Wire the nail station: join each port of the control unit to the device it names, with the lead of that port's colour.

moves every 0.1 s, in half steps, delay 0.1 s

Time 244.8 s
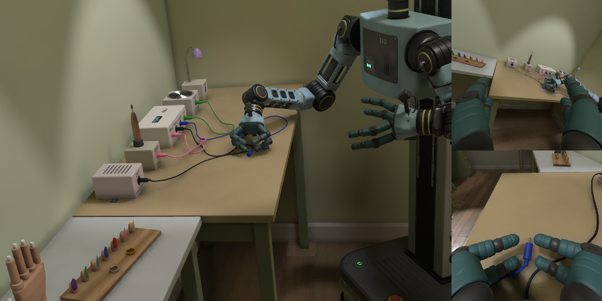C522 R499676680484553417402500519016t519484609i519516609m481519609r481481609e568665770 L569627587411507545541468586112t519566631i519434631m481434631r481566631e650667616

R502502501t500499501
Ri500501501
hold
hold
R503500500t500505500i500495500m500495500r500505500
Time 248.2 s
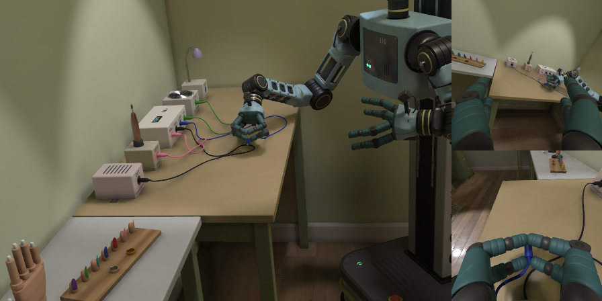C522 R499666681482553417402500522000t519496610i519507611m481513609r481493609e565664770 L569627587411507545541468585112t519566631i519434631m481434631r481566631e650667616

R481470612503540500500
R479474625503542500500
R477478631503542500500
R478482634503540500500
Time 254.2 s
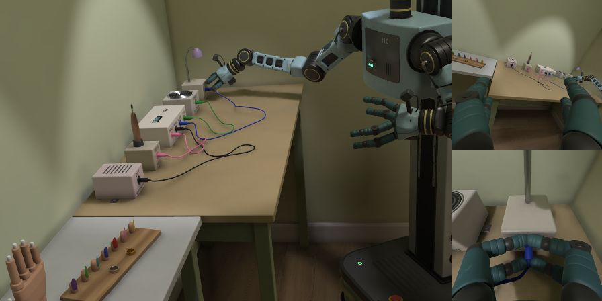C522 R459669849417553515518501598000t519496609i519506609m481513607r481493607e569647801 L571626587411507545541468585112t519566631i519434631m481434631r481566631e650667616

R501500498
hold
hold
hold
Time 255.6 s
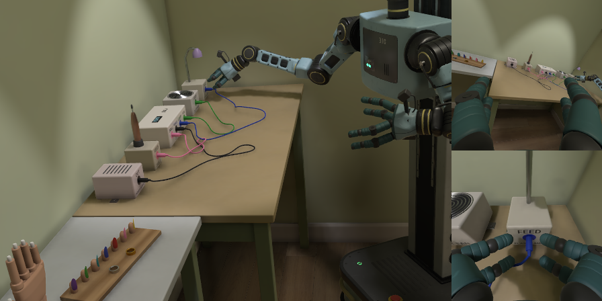C522 R465664847417553515518500598034t519475610i519525610m481526610r481475610e576650802 L569627587411507545541468586112t519566631i519434631m481434631r481566631e650667616

R521480495
R511488498
hold
hold
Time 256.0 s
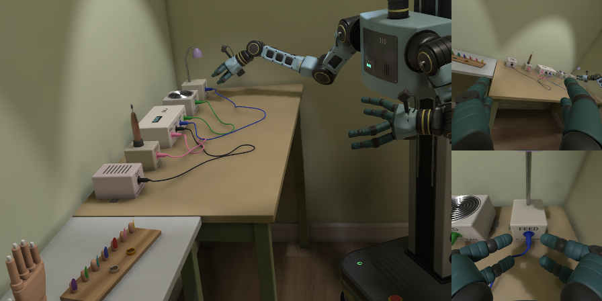C522 R469660846417553515518500598035t519474610i519525610m481526610r481475610e580651803 L569627587411507545541468586112t519566631i519434631m481434631r481566631e650667616

hold
R526478494t500494505i500507505m500506505r500493505
R550456492500500497500
R574436486499500494500i500506505m500506505
R582428485
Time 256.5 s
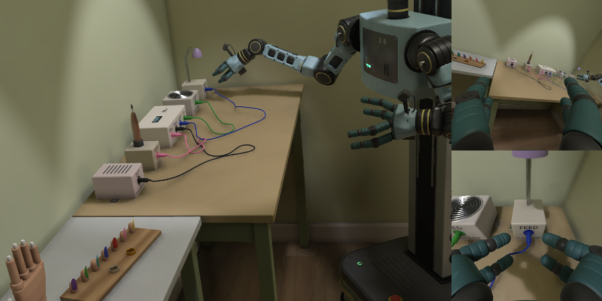C522 R472658846417553515518500598043t519470614i519529613m481529613r481471614e582652803 L569627587411507545541468586112t519566631i519434631m481434631r481566631e650667616

R574436486499500494500
R560448489
R536468494
hold
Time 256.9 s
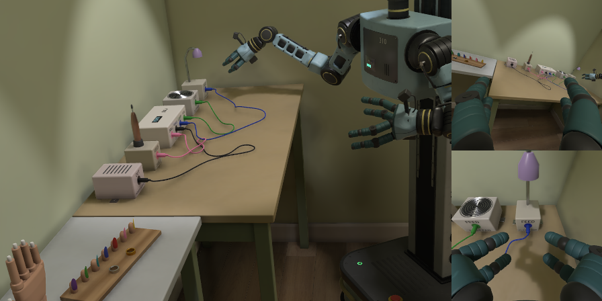C522 R484647844418556515518500598048t519468615i519532616m481532616r481468615e589652804 L570627587411507545541468586112t519566631i519434631m481434631r481566631e650667616

hold
R503498500
hold
hold
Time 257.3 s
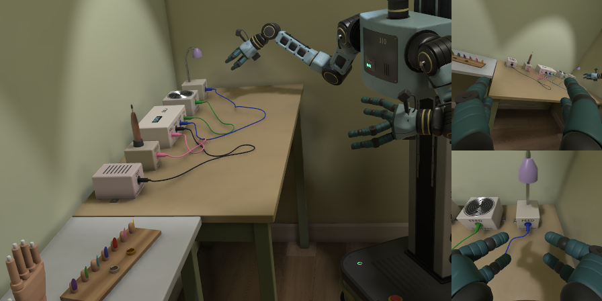C522 R486646843419556515518500598048t519468615i519532616m481532616r481468615e590653804 L569627587411507545541468586112t519566631i519434631m481434631r481566631e650667616

hold
hold
hold
hold
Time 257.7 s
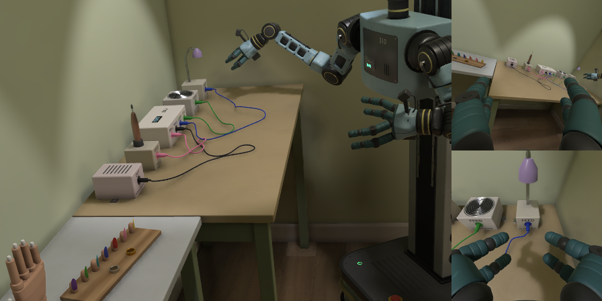C522 R486646843419556515518500598048t519468615i519532616m481532616r481468615e590653804 L569627587411507545541468586112t519566631i519434631m481434631r481566631e650667616

hold
hold
hold
hold
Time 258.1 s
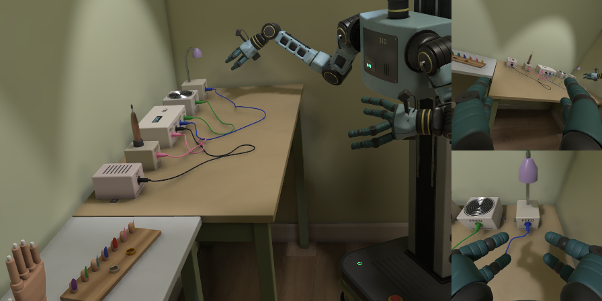C522 R486646843419556515518500598048t519468615i519532616m481532616r481468615e590653804 L569627587411507545541468586112t519566631i519434631m481434631r481566631e650667616

done
